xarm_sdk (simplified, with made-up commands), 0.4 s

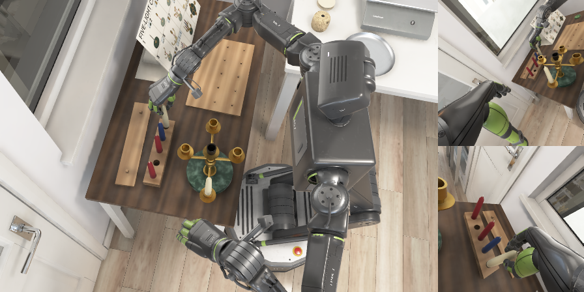R 518 -174 166, 1 0 -100, 88 47 1, 11, tips 15 33 124, 24 59 125, 6 60 125, -10 40 61, -21 40 55. L 361 324 399, 0 0 -100, -76 64 0, 96, tips 15 12 123, 21 -106 124, 4 -106 125, -13 -107 122, -28 -104 102. Base. Camera 382 533 1448, -4 -41 -91, -100 -1 5
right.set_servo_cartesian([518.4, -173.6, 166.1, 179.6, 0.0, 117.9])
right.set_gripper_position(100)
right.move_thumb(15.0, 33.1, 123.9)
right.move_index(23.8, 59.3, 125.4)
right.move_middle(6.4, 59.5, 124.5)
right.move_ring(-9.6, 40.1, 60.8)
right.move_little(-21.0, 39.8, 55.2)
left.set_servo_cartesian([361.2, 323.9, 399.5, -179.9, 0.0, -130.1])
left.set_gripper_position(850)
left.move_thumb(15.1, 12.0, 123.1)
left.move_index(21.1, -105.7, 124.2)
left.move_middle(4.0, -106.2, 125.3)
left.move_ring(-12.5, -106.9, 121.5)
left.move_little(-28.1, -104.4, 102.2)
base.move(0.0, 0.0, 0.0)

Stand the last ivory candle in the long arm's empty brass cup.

right.set_servo_cartesian([484.7, -164.9, 222.9, 179.6, 0.1, 133.8])
right.set_gripper_position(0)
right.move_thumb(15.9, 41.7, 121.4)
right.move_index(23.1, 54.4, 124.4)
right.move_middle(6.4, 56.5, 123.5)
right.move_ring(-9.6, 40.6, 58.1)
right.move_little(-21.1, 40.7, 52.9)
